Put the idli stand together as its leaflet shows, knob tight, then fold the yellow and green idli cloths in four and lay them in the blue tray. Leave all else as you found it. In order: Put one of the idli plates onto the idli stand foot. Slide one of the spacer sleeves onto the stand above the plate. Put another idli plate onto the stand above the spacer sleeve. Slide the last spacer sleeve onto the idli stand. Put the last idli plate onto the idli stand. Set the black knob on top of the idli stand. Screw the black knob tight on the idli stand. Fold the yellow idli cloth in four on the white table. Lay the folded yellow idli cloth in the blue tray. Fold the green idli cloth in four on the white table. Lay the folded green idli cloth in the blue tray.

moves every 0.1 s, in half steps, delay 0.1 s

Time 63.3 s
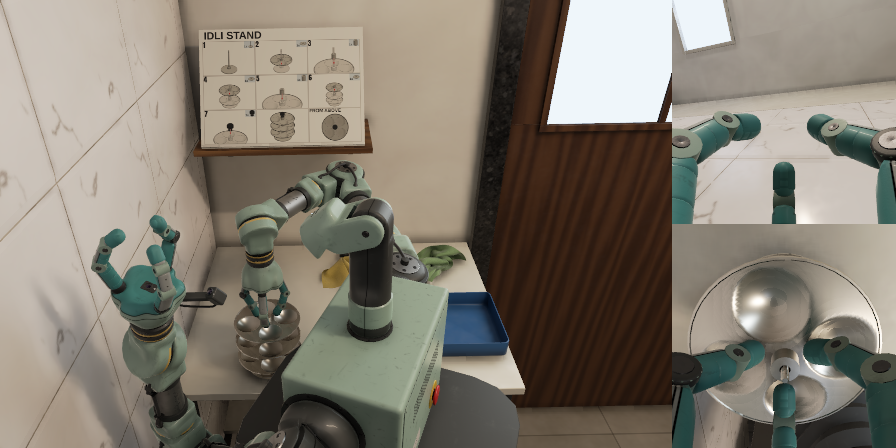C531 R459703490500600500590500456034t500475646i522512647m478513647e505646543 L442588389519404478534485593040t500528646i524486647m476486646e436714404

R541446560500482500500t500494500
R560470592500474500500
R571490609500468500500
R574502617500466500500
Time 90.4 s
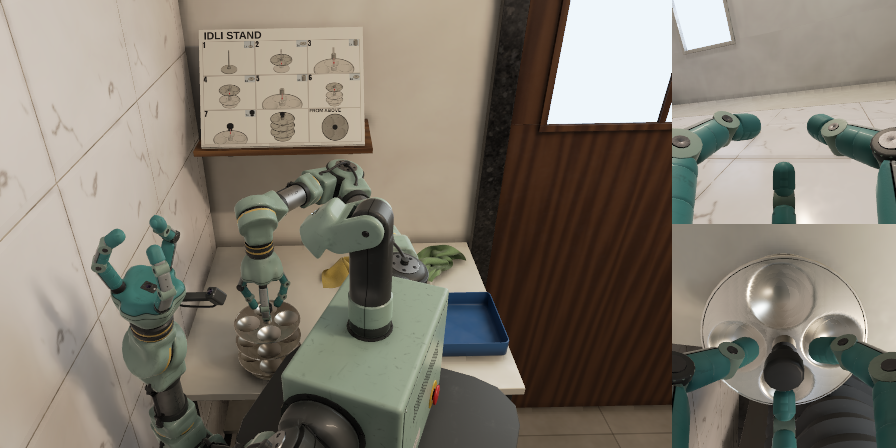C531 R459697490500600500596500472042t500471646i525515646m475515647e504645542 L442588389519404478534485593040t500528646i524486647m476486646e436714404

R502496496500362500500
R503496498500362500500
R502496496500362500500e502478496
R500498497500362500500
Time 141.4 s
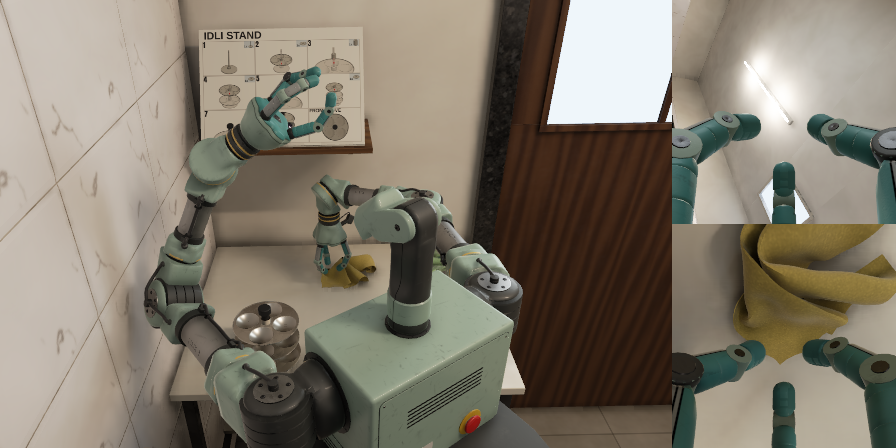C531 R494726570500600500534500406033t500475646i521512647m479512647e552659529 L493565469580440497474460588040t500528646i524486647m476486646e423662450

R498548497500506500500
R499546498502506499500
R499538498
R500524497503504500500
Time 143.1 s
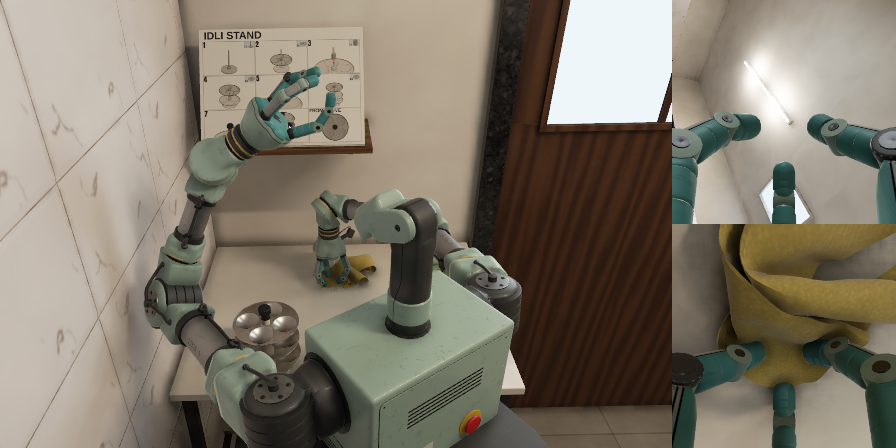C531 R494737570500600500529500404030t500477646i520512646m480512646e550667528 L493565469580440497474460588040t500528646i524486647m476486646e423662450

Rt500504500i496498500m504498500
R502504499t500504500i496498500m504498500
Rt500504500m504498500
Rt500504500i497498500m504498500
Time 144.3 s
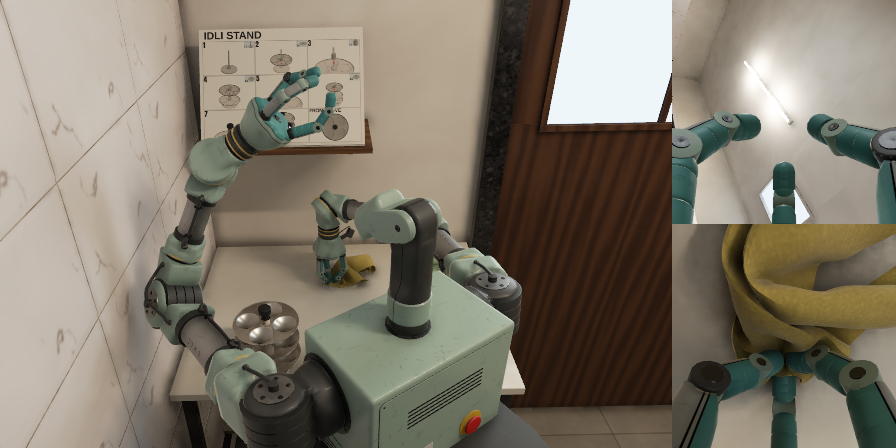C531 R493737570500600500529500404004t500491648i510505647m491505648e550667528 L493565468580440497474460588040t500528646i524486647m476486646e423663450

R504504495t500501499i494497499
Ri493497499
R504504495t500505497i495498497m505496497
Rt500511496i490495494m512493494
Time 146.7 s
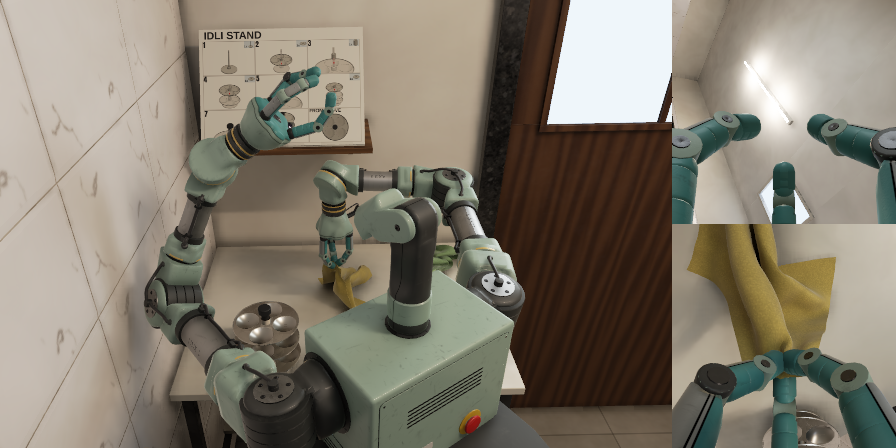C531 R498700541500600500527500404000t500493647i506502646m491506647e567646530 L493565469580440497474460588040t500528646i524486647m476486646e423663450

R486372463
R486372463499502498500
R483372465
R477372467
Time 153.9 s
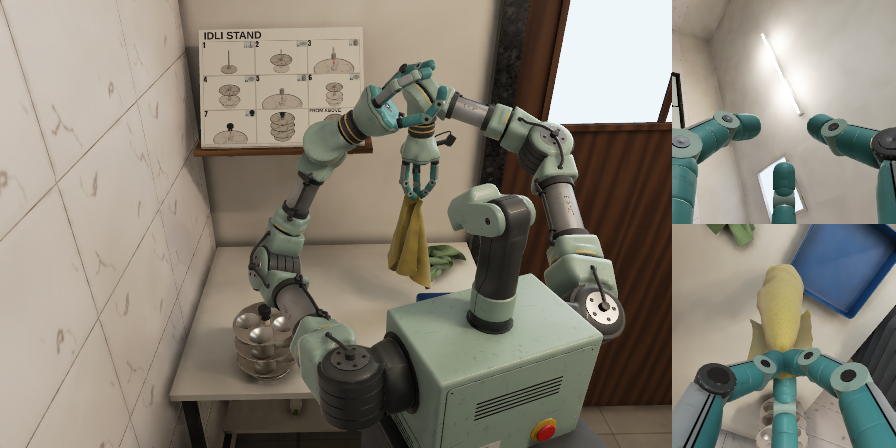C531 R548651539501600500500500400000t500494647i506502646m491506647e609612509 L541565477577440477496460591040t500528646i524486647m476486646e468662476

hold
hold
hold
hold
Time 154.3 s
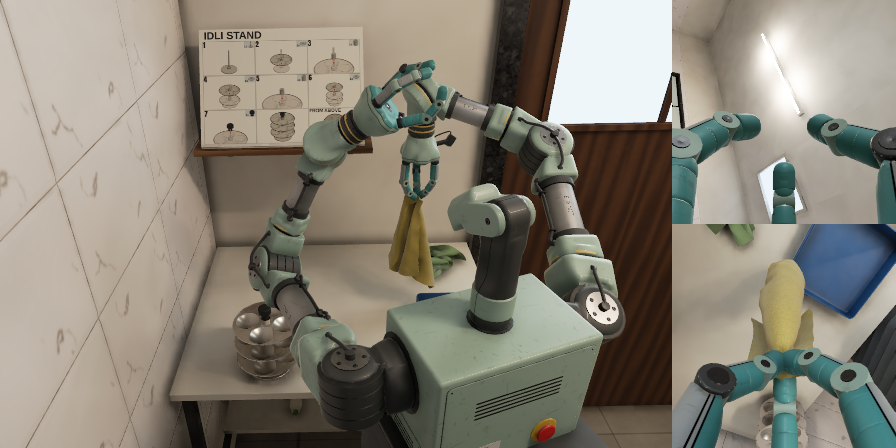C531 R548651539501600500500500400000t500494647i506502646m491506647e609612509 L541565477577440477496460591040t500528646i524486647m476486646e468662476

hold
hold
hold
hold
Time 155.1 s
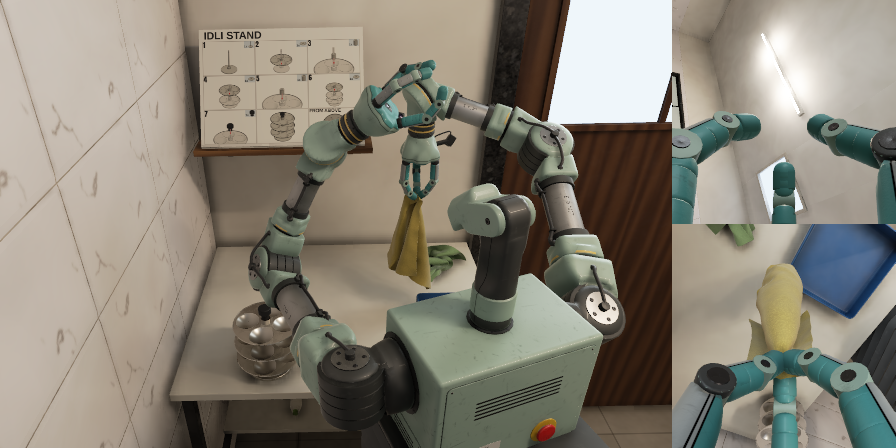C531 R548651539501600500500500400000t500494647i506502646m491506647e609612509 L541565477577440477496460591040t500528646i524486647m476486646e468662476

hold
hold
hold
hold
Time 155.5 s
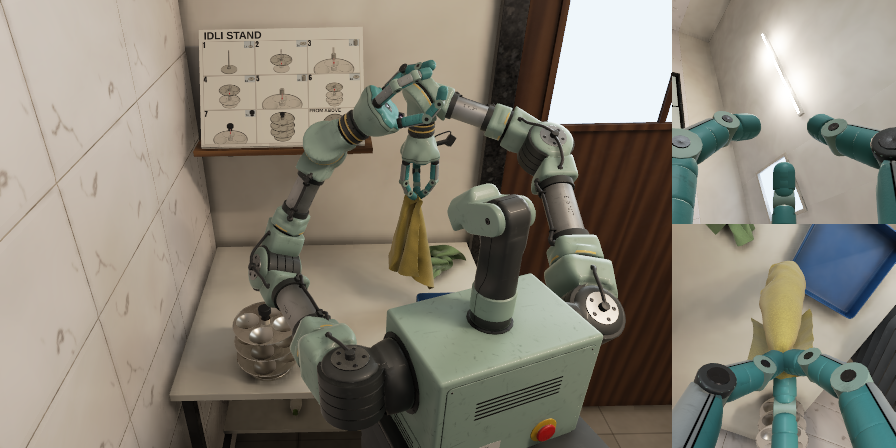C531 R548651539501600500500500400000t500494647i506502646m491506647e609612509 L541565477577440477496460591040t500528646i524486647m476486646e468662476

hold
hold
hold
hold
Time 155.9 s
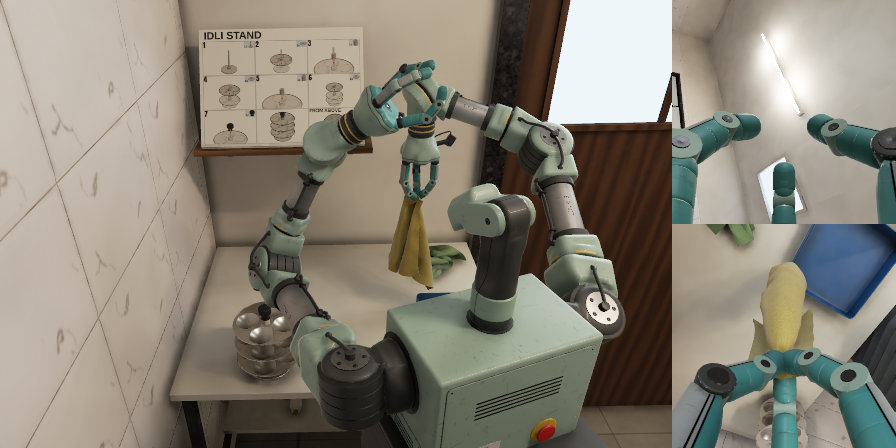C531 R548651539501600500500500400000t500494647i506502646m491506647e609612509 L541565477577440477496460591040t500528646i524486647m476486646e468662476

hold
hold
hold
hold
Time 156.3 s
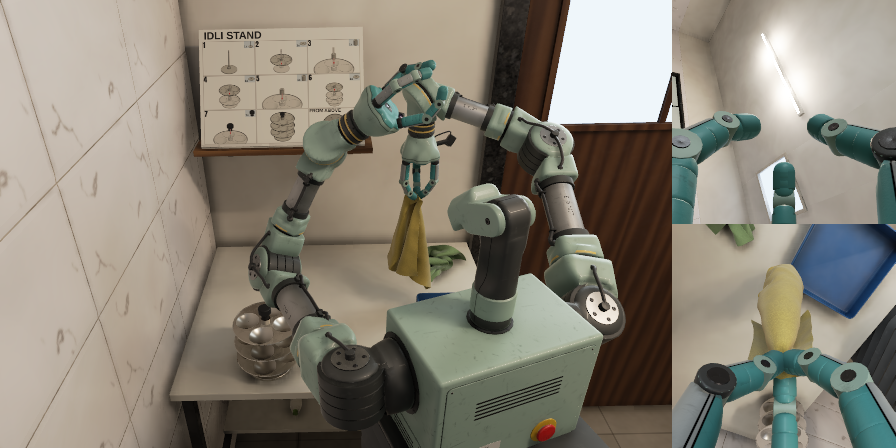C531 R548651539500600500500500400000t500494647i506502646m491506647e609612509 L541565477577440477496460591040t500528646i524486647m476486646e468662476

hold
hold
hold
hold
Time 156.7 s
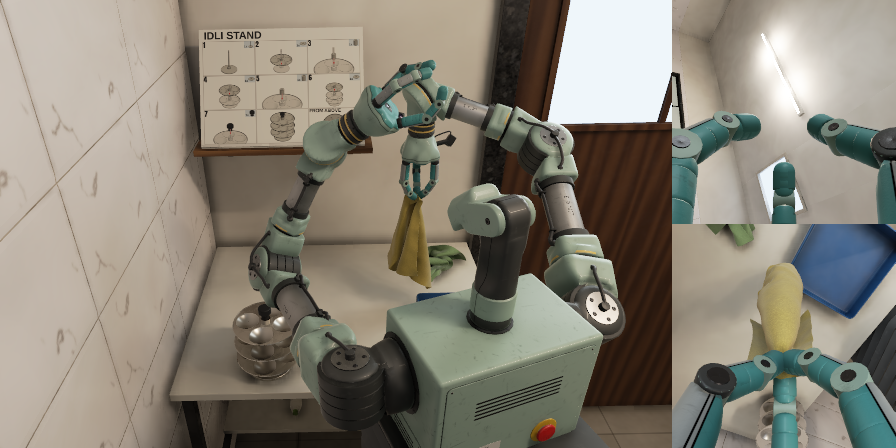C531 R548651539501600500500500400000t500494647i506502646m491506647e609612509 L541565477577440477496460591040t500528646i524486647m476486646e468662476

hold
hold
hold
hold
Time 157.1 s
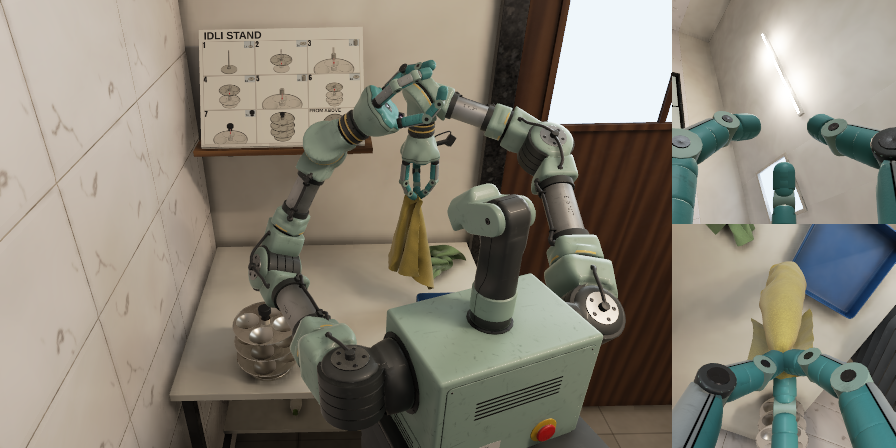C531 R548651539501600500500500400000t500494647i506502646m491506647e609612509 L541565477577440477496460591040t500528646i524486647m476486646e468662476

hold
R500498497500498500500 L505506496500498507500
L509514496499494516500
R499498496500494500500 L515522493501490527500
R498498494500492500500 L517528492500488533500
R496498495500488500500 L520532493499488538500
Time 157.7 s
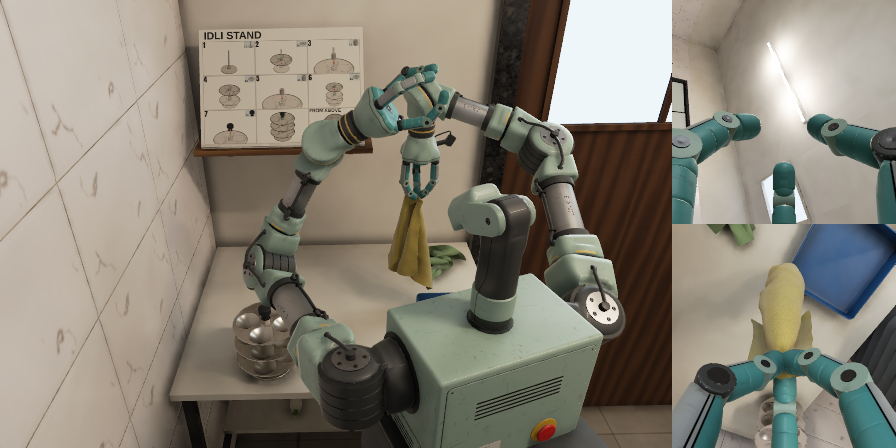C531 R548652539500600499501499400000t500494647i506502646m491506647e609612509 L542567477581446479496460591040t500528646i524486647m476486646e464660474

R496498495500486500500 L521534494499486538500
R496498495500482500500 L524534495499486541500
R498498494500478500500 L525536493499486541500
R498498494500476500500 L525536493499486541500
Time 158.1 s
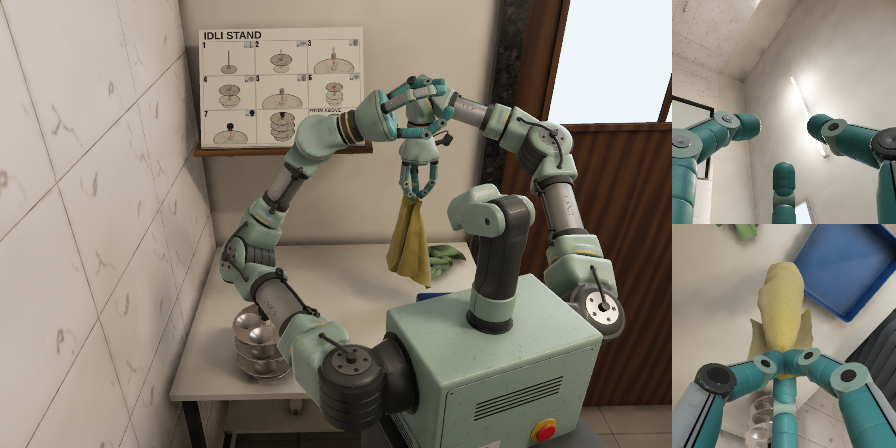C531 R548652539501600499509499400000t500494647i506502646m491506647e608612509 L546574476592465486498460591040t500528646i524486647m476486646e455651468

R498496494500474500500 L522536493499486541500
R498496494500472500500 L522536496500486540500
R496498495500470500500 L519536498500486540500
R495498494500466500500 L514540505500484540500
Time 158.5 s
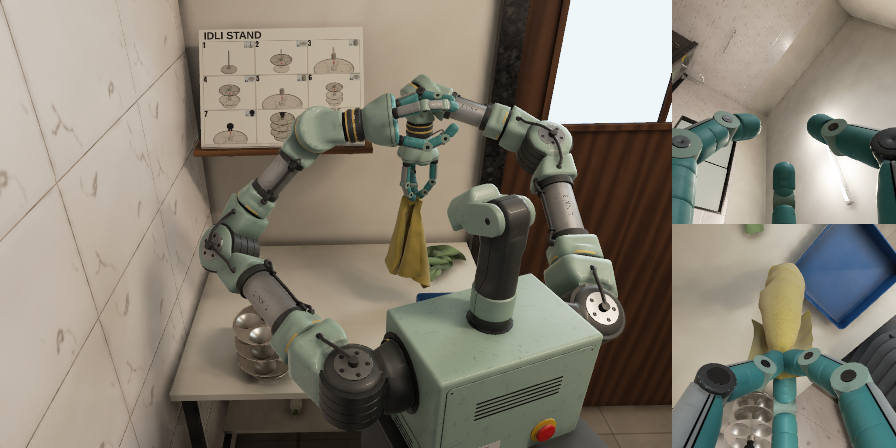C531 R547651538501600499523499403000t500494647i506502646m491506647e608611509 L550581476599487494501460592040t500528646i524486647m476486646e449640462

R495498494500464500500 L506542511499484541500
R495498494501462502500 L496546518499484541500
R495498494501462502500 L487548525498484540500
R495498494501460502500 L477552533498482540500
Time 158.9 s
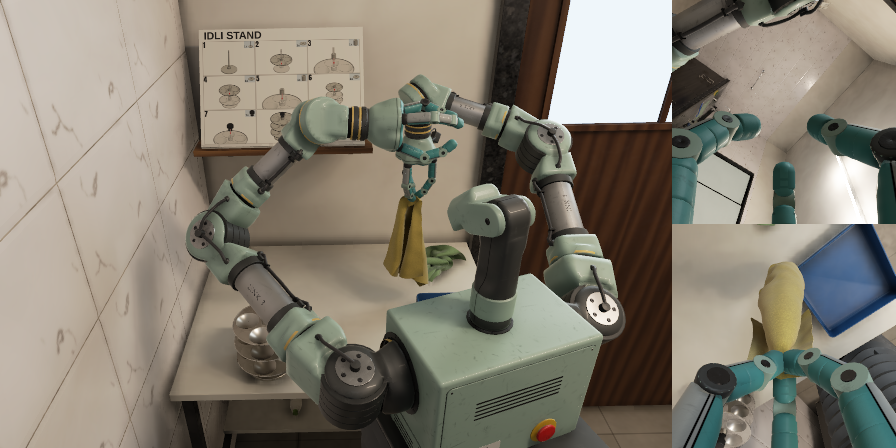C531 R546652538501600499542499409000t500494647i506502646m491506647e607611508 L551589478599510502502461592040t500528646i524486647m476486646e446630457

R494498492500460500500 L469556539498482540500
R494498492500458500500 L461560545498482540500
R494498492500458500500 L456564548498482540500
R495496494500456500500 L450568553496484538500
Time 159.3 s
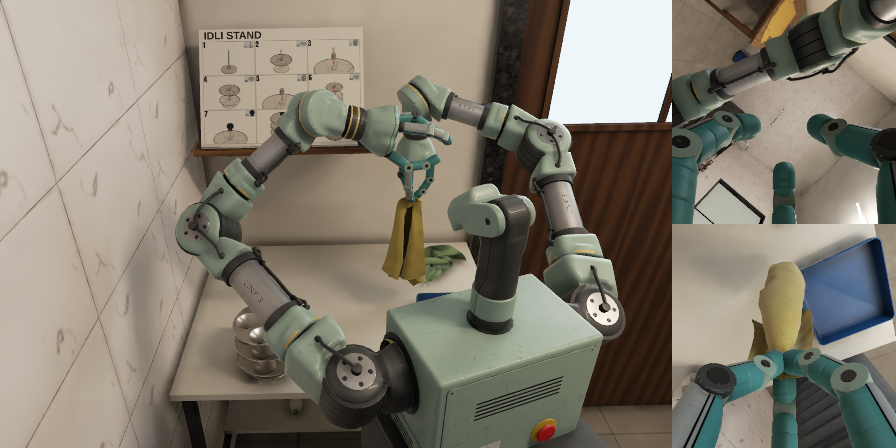C531 R545652537501600500562499422000t500494647i506502646m490506647e607610508 L546599485594532511501463593040t500528646i524486647m476486646e444624452

R495496494500456500500 L449572554496486538500
R494496492500454500500 L444578555495490536500
R494498492500454500500 L442582552495496536500
R494498492500454500500 L439586549493500533500
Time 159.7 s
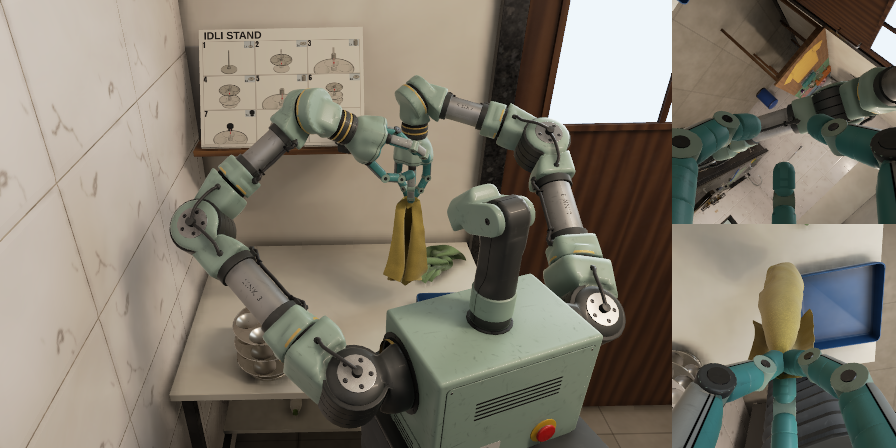C531 R544651536501600500580499440000t500494647i506502646m490506647e606609508 L538612494584551518501465594040t500528646i524486647m476486646e443622449

R495498494500454500500 L438588545492506532500
R495498494501454502500 L438590540489510529500
R494498492501454502500 L438592537489516526500
R496498491500456500500 L443596534490520520500
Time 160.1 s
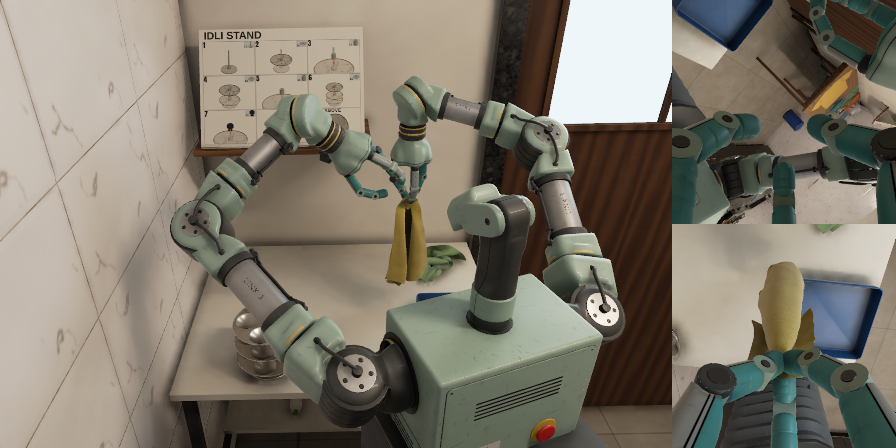C531 R543651536501600500593499463000t500494647i506502646m490506647e605609507 L527627503574566513509470595040t500528646i524486647m476486646e443623449

R496498491500456500500 L447600533490524513500
R495498494500458500500 L452604529492530506500
R495498494500458500500 L459608529493532500500
R495498494500458500500 L466610528495536494500
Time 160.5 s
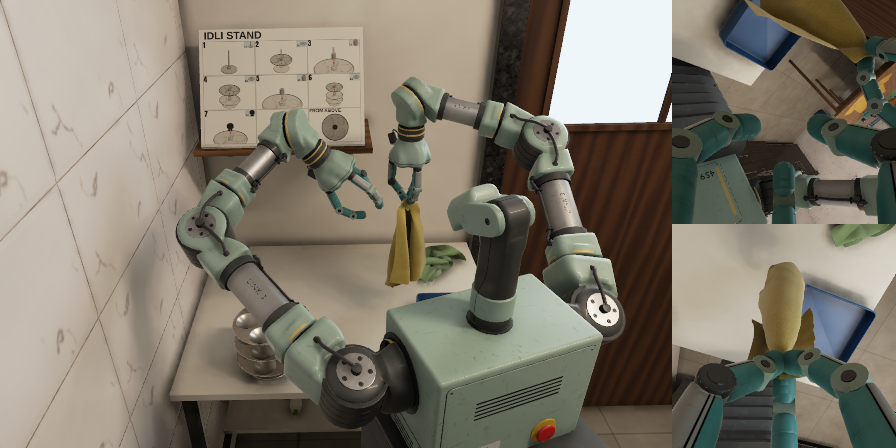C531 R542652535500600500599500488000t500494647i506502646m490506647e605608507 L517644508568573500524477594040t500528646i524486647m476486646e443629453

R497498492500460500500 L473614528499534488500
R497496492500462500500 L479614531503532485500
R497496492500464500500 L486614534508528481500
R495496494500464500500 L492608539513522477500
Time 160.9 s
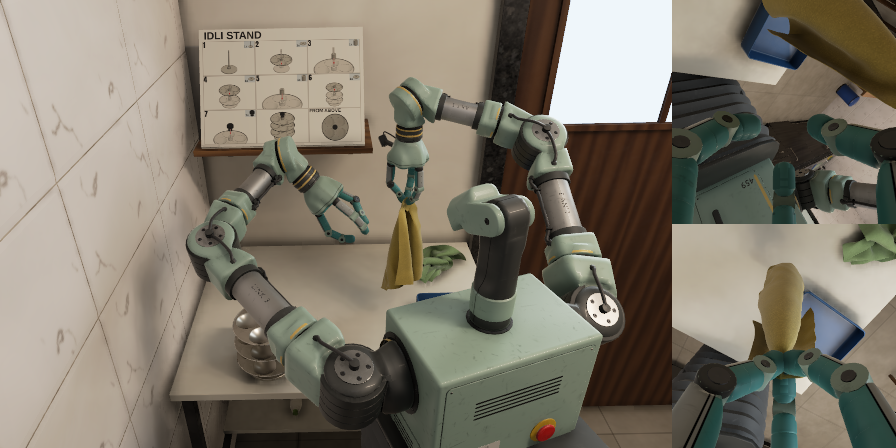C531 R541652534500600500599499514000t500494647i506502646m490506647e604607506 L511665514571568484542476587040t500528646i524486647m476486646e445643460

R495498494501466502500 L496602538516516475500
R498498494501468502500 L500586536516510478500
R498498494500470500500 L502568529514508482500
R498498494500474500500 L503540518510504490500
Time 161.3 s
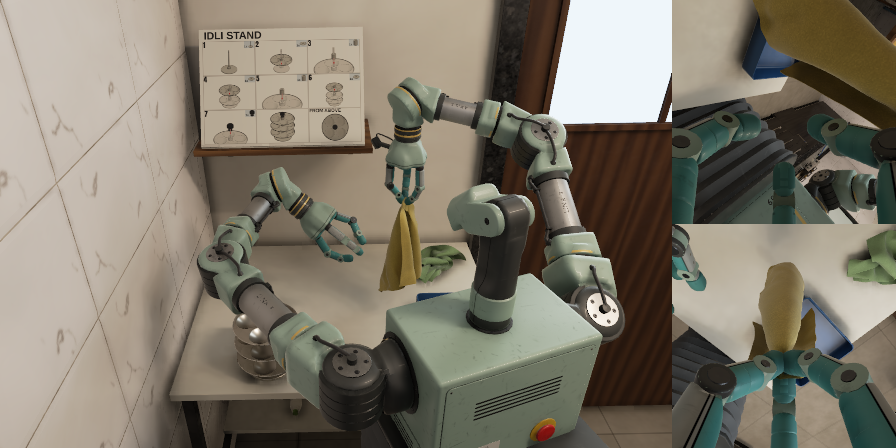C531 R540652533500600501594500533000t500494647i506502646m490506647e604607506 L510681520578560482547463581040t500528646i524486647m476486646e448656463

R498498494500476500500
R498498494500478500500
R498498494500480500500
R499498496500484500500
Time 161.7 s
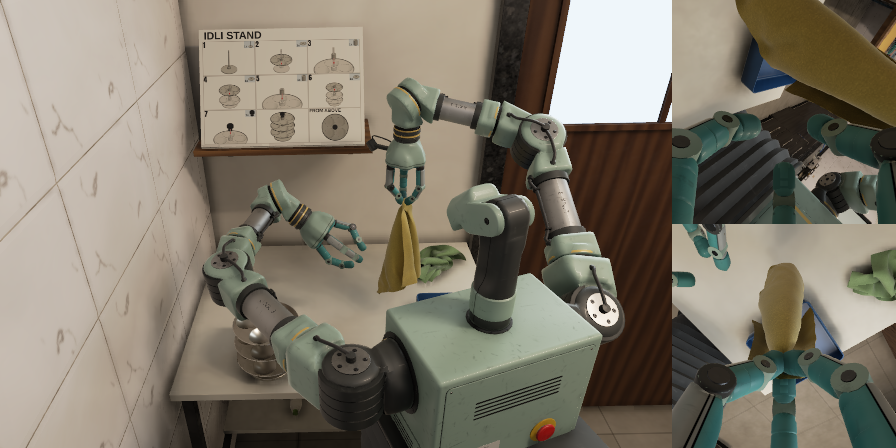C531 R539652533500600501589500545000t500494647i506502646m490506647e603607506 L511685522580558483546459579040t500528646i524486647m476486646e448658464

R500498497500488500500
R500498497500492500500
R500498497500494500500
hold
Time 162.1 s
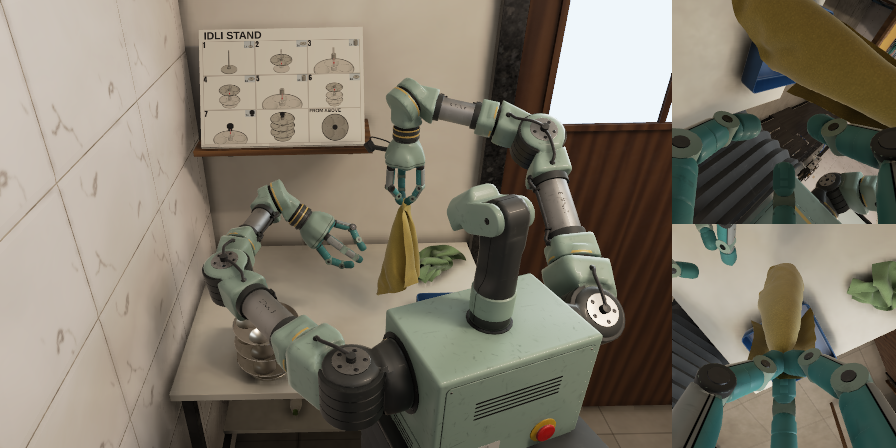C531 R539652533500600501585500552000t500494647i506502646m490506647e603607506 L511685522580558483546459579040t500528646i524486647m476486646e448658464

L502498496
hold
hold
hold
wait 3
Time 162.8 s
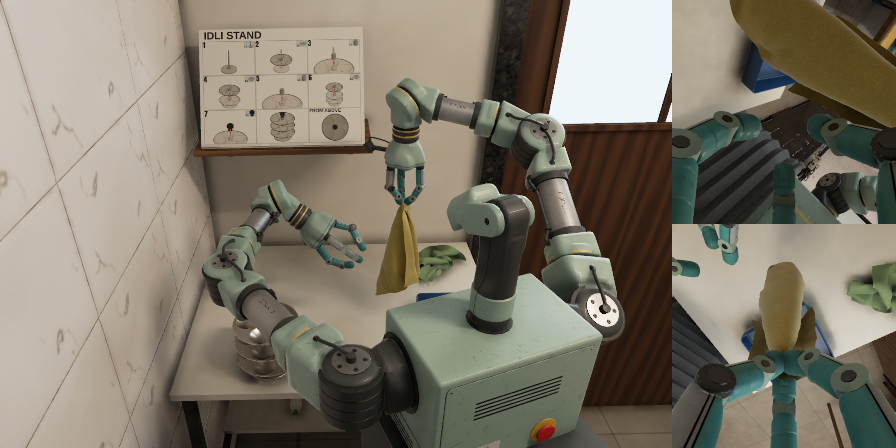C531 R539652533500600501585500553000t500494647i506502646m490506647e603607506 L511685522580558483546459579040t500528646i524486647m476486646e448658464

L518504491500490500500
L535512483500480500500
L555520473500466500500
L568522468502458499500
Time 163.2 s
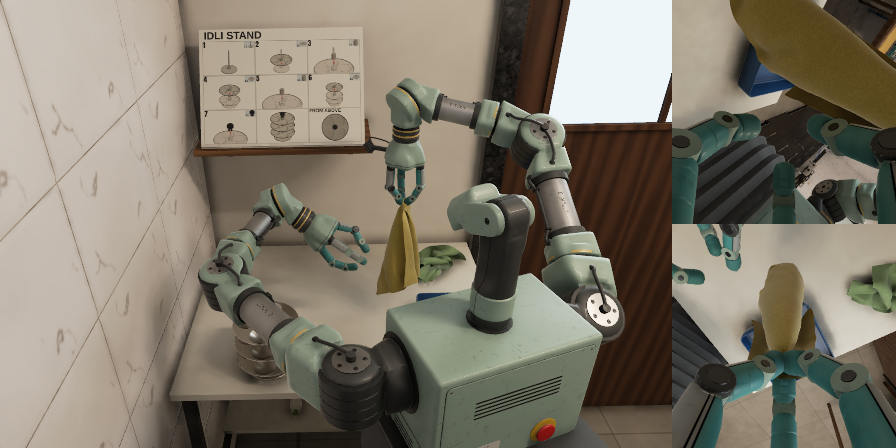C531 R539652533500600501585500553000t500494647i506502646m490506647e603607506 L514687521581558488541460582040t500528646i524486647m476486646e446660462

L576524464502452499500
L580526464502450499500
L586530467499452498500
L589534475500458497500
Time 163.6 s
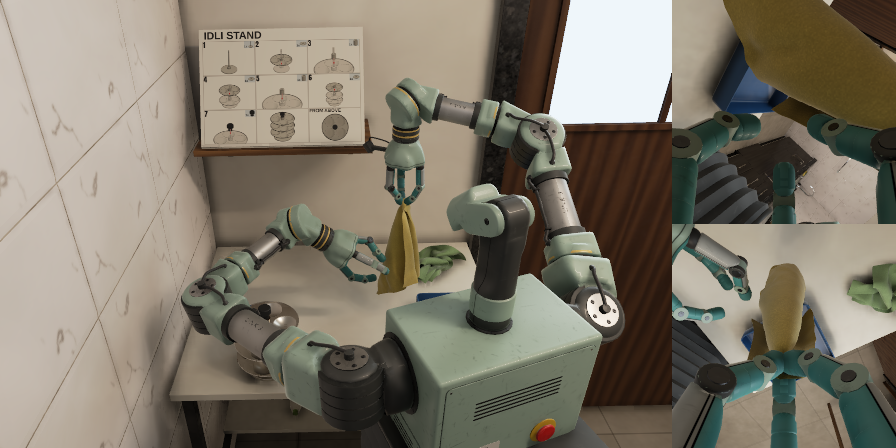C531 R539652533500600501585500553000t500494647i506502646m490506647e603607506 L526692517581558510519459589040t500528646i524486647m476486646e439667454

L581536488500472497500
L567534499
L555532506
L544528509
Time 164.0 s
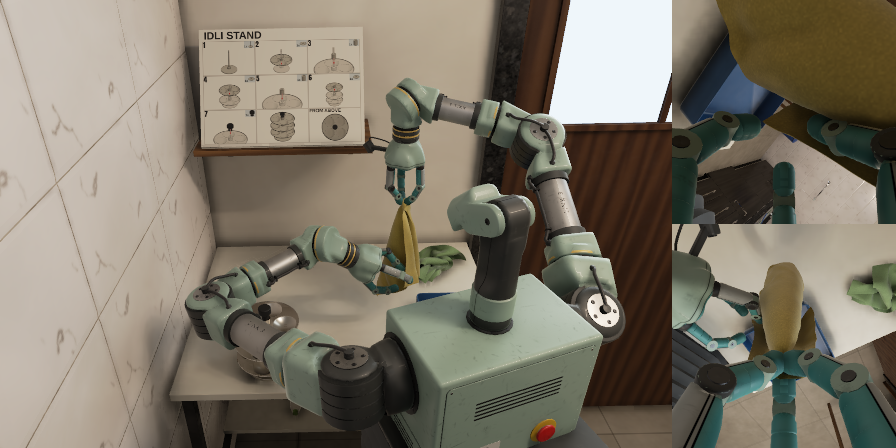C531 R539652533500600501585500553000t500494647i506502646m490506647e603607506 L539698515579557522504459591040t500528646i524486647m476486646e440671455

L529518505
hold
L504500499
hold
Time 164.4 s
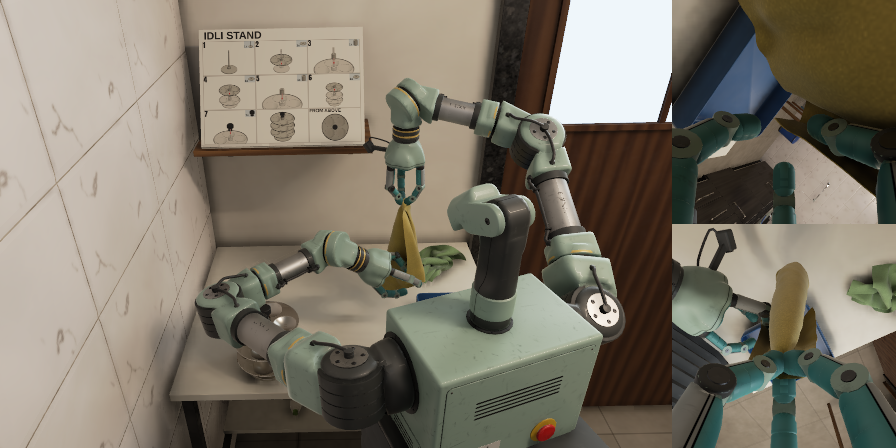C531 R539652533500600501585500553000t500494647i506502646m490506647e603607506 L543701517579557522504459591040t500528646i524486647m476486646e444673458

hold
hold
hold
hold
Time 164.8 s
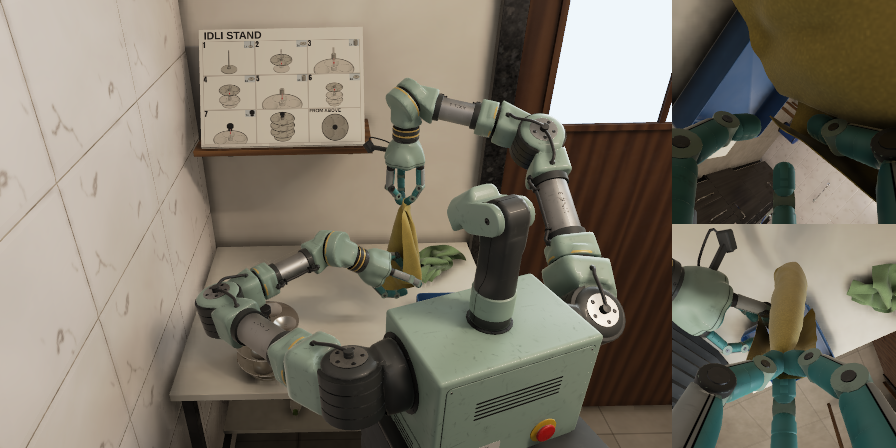C531 R539652533500600501585500553000t500494647i506502646m490506647e603607506 L543701517579557522504459591040t500528646i524486647m476486646e444673458

L502498499
hold
hold
hold
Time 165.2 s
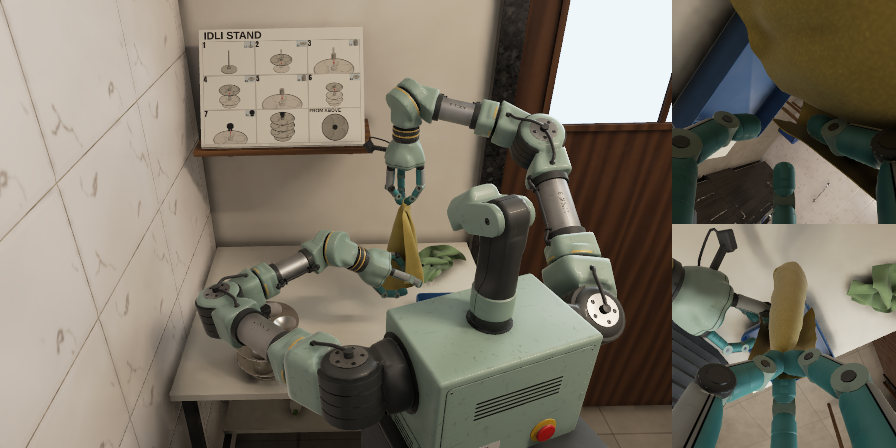C531 R539652533500600501585500553000t500494647i506502646m490506647e603607506 L543701517579557522504459591040t500528646i524486647m476486646e444673458

hold
hold
hold
hold
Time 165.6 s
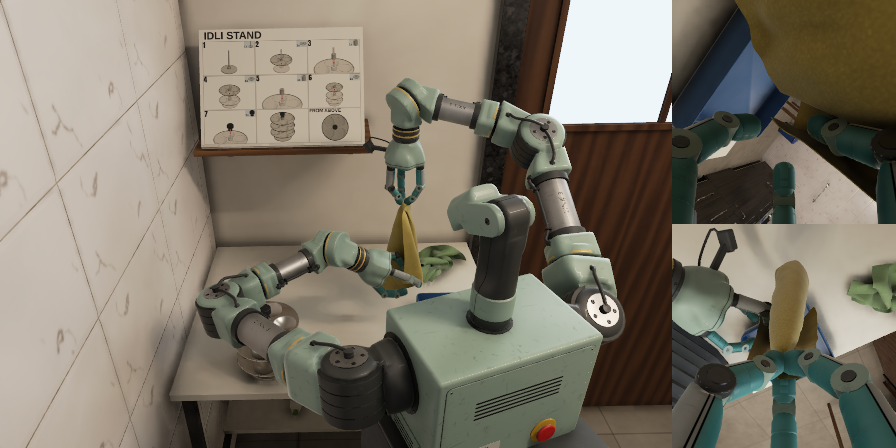C531 R539652533500600501585500553000t500494647i506502646m490506647e603607506 L543701517579557522504459591040t500528646i524486647m476486646e444673458

hold
hold
hold
hold
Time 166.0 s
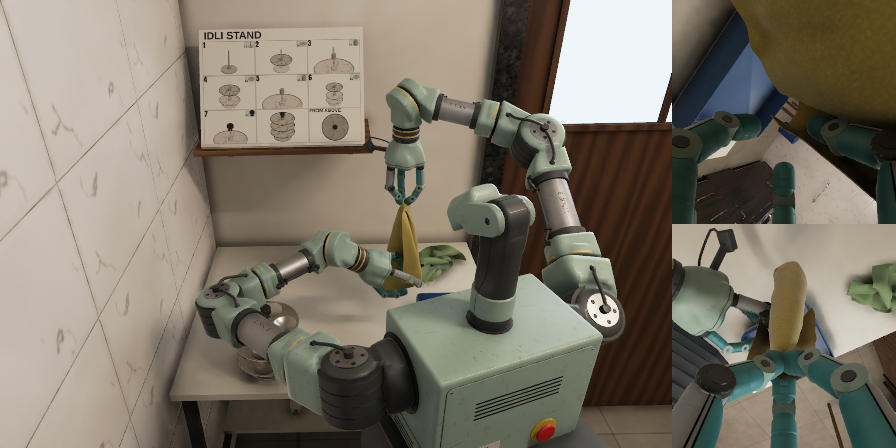C531 R539652533500600501585500553000t500494647i506502646m490506647e603607506 L543701517579557522504459591040t500528646i524486647m476486646e444673458

hold
hold
hold
hold
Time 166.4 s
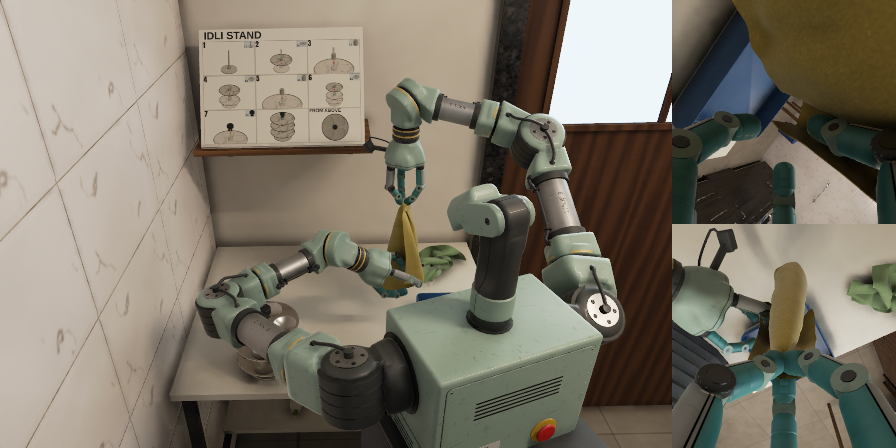C531 R539652533500600501585500553000t500494647i506502646m490506647e603607506 L543701517579557522504459591040t500528646i524486647m476486646e444673458

hold
hold
hold
hold
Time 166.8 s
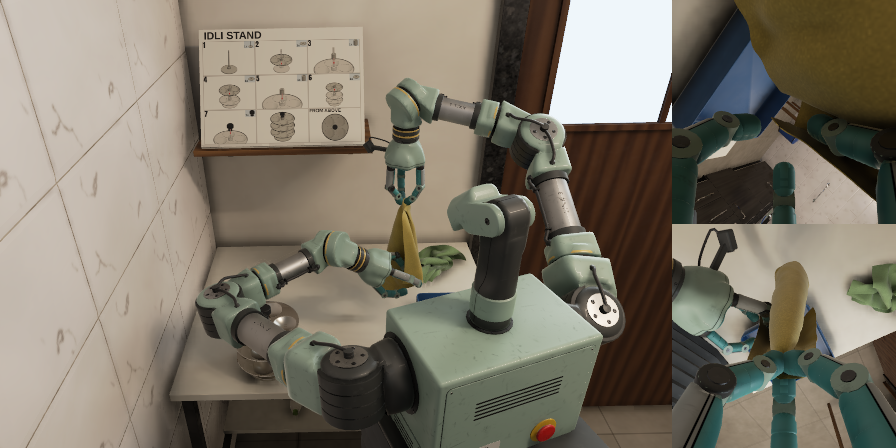C531 R539652533500600501585500553000t500494647i506502646m490506647e603607506 L543701517579557522504459591040t500528646i524486647m476486646e444673458

hold
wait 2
L502496499
L501496504
L500496510t500497500i497502500m503502500
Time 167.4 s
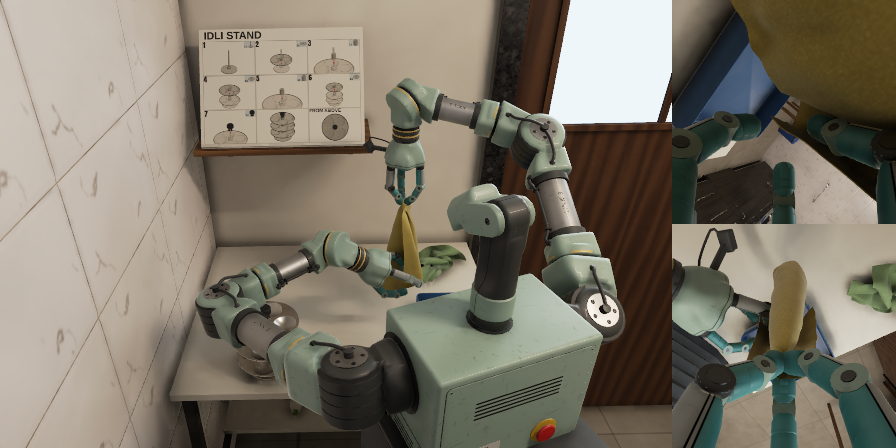C531 R539652533500600501585500553000t500494647i506502646m490506647e603607506 L543701517579557522504459591040t500528646i524486647m476486646e444673458

L499496508t500496500i496503500m504502500
Lt500496500i496503500m504502500
L500496500t500496500i496502500m504502500
Lt500496500i496502500m504502500
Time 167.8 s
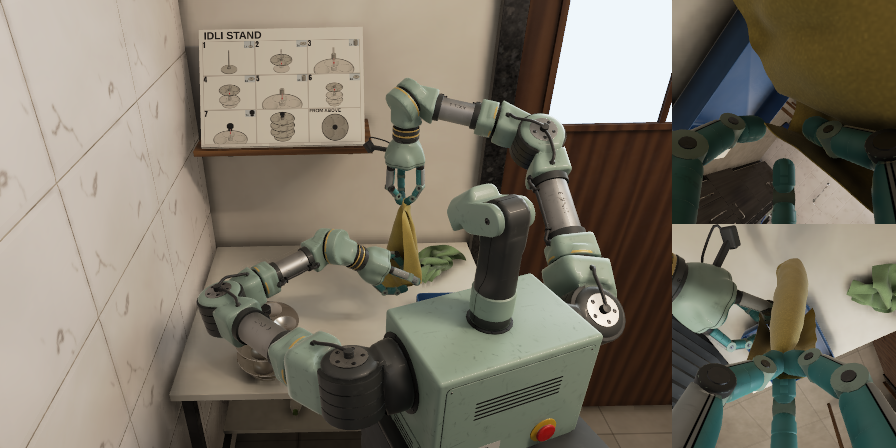C531 R539652533500600501585500553000t500494647i506502646m490506647e603607506 L543701518579557522504459591031t500524646i520489647m479488646e444673459

Lt500496500i496502500m504502500
Lt500496500i496502500m504502500
Lt500496500i496502500m504503500
Lt500496500i495503500m504503500
